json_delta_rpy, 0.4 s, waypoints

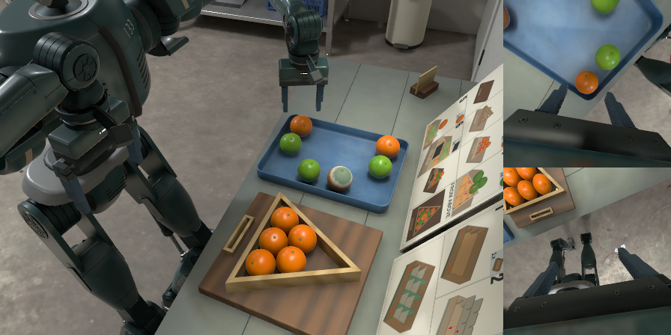R 261 -177 278, 0 0 -100, 0 -100 0, 110. L 336 353 97, 0 0 -100, -86 -51 0, 69. Base. Camera 730 -495 781, -40 61 -69, 86 51 -5

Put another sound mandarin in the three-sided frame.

{"right": {"position": {"x": 0.2, "y": -0.1, "z": -0.1}}, "left": {"position": {"x": 0.3, "y": 0.6, "z": -4.5}, "rotation": {"roll": 0.1, "pitch": 0.1, "yaw": 0.3}}}
